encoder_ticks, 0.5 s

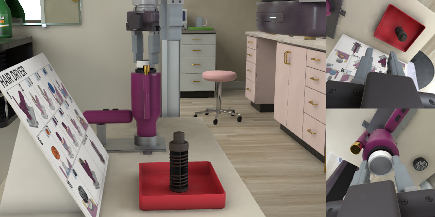R joints -23 36 26 83 1 35 -22, 462 -15 238, 0 1 -100, 70 -71 0, 45. L joints 7 11 34 98 0 37 -170, 417 232 312, 0 0 -100, -30 95 0, 30. Torso joints 825. Base. Camera 499 1253 361, -6 -98 -20, -100 7 0
1784,2458,2339,2991,2054,2448,1799,45,2127,2172,2436,3164,2050,2467,116,30,825,0,0,2048

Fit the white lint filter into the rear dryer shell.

1785,2481,2346,2979,2054,2430,1794,37,2127,2174,2436,3162,2050,2468,116,30,825,0,0,2048
